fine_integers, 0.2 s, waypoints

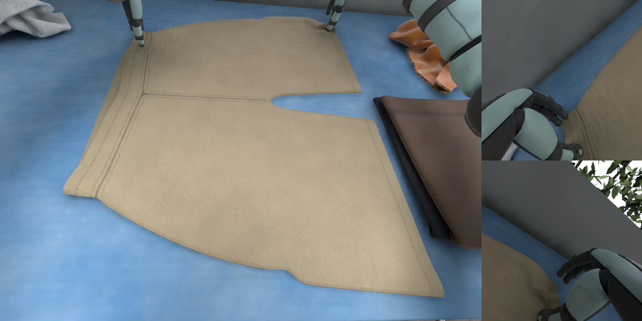R 811 -353 833, 10 8 -99, 91 -41 6, 49, tips 13 8 104, 18 70 105, 3 71 106. L 774 76 831, 3 0 -100, -99 -14 -3, 37, tips 12 -14 104, 18 -64 105, 3 -64 105. Base. Head -11 34. Camera 296 -19 1108, 49 -16 -85, -18 -98 8
81119,-35281,83296,-26198,-16958,-2047,4947,1261,825,10420,1813,7013,10523,313,7052,10558,77403,7553,83067,-23619,20436,-439,3728,1231,-1439,10433,1790,-6418,10524,294,-6435,10534,0,0,0,-1998,6011

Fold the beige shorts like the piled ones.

81100,-35348,83284,-26044,-17181,-1841,4928,1258,822,10379,1810,7058,10603,312,7031,10555,77381,7600,83099,-23443,20643,-419,4176,1234,-1177,10433,1789,-6700,10524,394,-6635,10534,11,-3,-1,-1978,6022
